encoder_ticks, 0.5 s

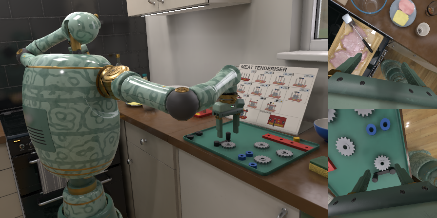R joints 122 106 -110 111 -135 119 -102, 307 -550 63, -1 0 -100, -92 38 1, 67. L joints 165 77 -114 131 160 -127 99, 336 330 284, 29 0 -96, 0 -100 0, 110. Torso joints 318. Base. Camera -594 -989 446, 74 61 -27, 62 -78 -6
3440,3251,799,3307,513,3399,888,67,3924,2926,749,3535,3864,598,3176,110,318,0,0,2048

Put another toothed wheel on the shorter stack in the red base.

3432,3257,738,3301,539,3304,933,67,3925,2926,749,3535,3864,598,3176,110,318,0,0,2048
